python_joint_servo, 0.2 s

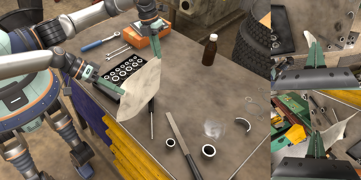R joints 123 -21 -104 87 -118 51 -148, 409 280 1096, 64 53 -56, -70 9 -71, 2. L joints 120 94 -90 105 90 -103 -69, 360 502 1100, 29 4 -95, 94 18 30, 2. Torso joints 348. Camera 843 4 1651, -53 42 -73, 65 76 -4
right.servo_j([2.142, -0.360, -1.820, 1.511, -2.060, 0.895, -2.584])
right.gripper.move(0.002)
left.servo_j([2.102, 1.644, -1.572, 1.833, 1.576, -1.806, -1.209])
left.gripper.move(0.002)
torso.move(0.348)

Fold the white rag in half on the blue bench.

right.servo_j([2.063, -0.369, -1.900, 1.402, -2.131, 0.796, -2.619])
right.gripper.move(0.000)
left.servo_j([2.029, 1.548, -1.613, 1.715, 1.550, -1.690, -1.231])
left.gripper.move(0.003)
